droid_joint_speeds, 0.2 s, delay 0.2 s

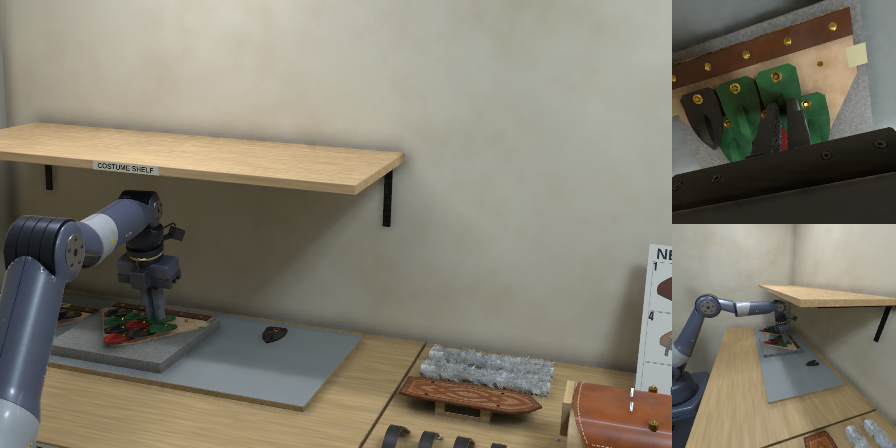R joints -6 42 46 -1 79 6, 663 64 63, 22 0 -98, 1 -100 0, 10. Torso joints 232. Base. Camera -804 -773 684, 92 30 -25, 31 -95 3

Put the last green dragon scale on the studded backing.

[0.00, 0.00, 0.01, 0.00, 0.00, 0.00, 0.81, 0.000, 0.000, 0.000, 0.00]
